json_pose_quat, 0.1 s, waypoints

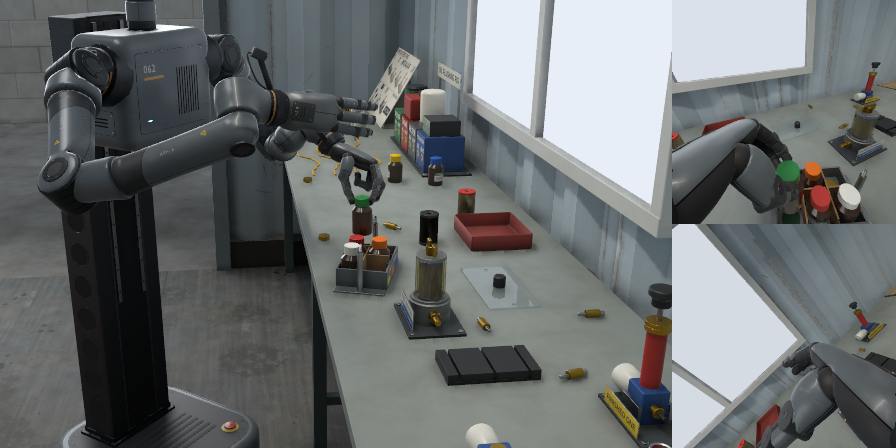R 614 -66 403, -8 97 -22, 100 7 -7, 96, tips 17 -13 122, 29 106 123, 6 107 125, -18 107 121. L 539 143 162, 33 -43 -84, -82 -57 -4, 25, tips 17 -24 123, 25 -66 125, 6 -65 124, -13 -42 57. Base. Camera 1397 -1333 692, -50 80 -33, 85 53 0
{"right": {"position": [0.614, -0.066, 0.403], "rotation": [0.475, -0.548, -0.556, -0.407], "gripper": 0.096, "thumb": [0.017, -0.013, 0.122], "index": [0.029, 0.106, 0.123], "middle": [0.006, 0.107, 0.125], "ring": [-0.018, 0.107, 0.121]}, "left": {"position": [0.539, 0.143, 0.162], "rotation": [0.115, 0.846, -0.451, 0.258], "gripper": 0.025, "thumb": [0.017, -0.024, 0.123], "index": [0.025, -0.066, 0.125], "middle": [0.006, -0.065, 0.124], "ring": [-0.013, -0.042, 0.057]}, "base": [0.000, 0.000, 0.000]}

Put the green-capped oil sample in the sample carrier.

{"left": {"position": [0.537, 0.143, 0.155], "rotation": [0.115, 0.848, -0.447, 0.260], "gripper": 0.010, "thumb": [0.020, -0.050, 0.116], "index": [0.024, -0.051, 0.121], "middle": [0.006, -0.053, 0.119], "ring": [-0.013, -0.041, 0.057]}}
